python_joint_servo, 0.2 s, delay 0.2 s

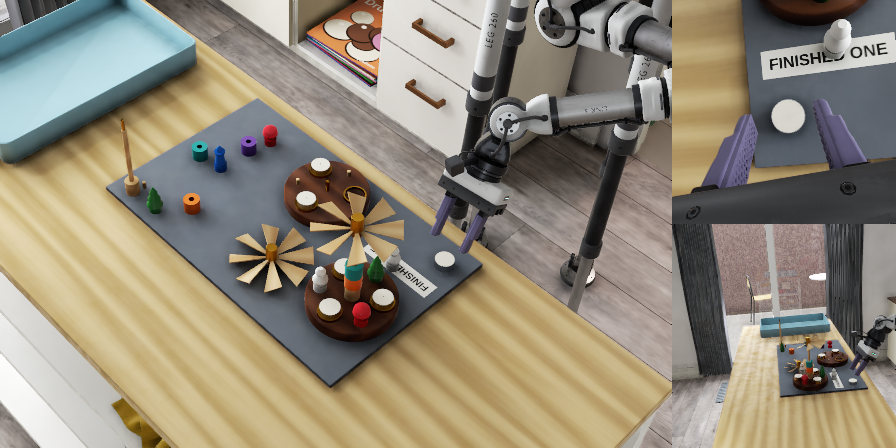R joints -62 106 97 137 115 57 -67, 683 -72 73, 51 -18 -84, -33 -94 0, 49. Torso joints 642. Base. Camera 1879 129 1400, -64 -22 -74, -36 93 3
arm.servo_j([-1.080, 1.853, 1.689, 2.389, 2.009, 0.996, -1.174])
arm.gripper.move(0.049)
torso.move(0.642)
base.move(0.000, 0.000, 0.000)

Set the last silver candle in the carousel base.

arm.servo_j([-1.041, 1.799, 1.763, 2.360, 2.100, 0.994, -1.197])
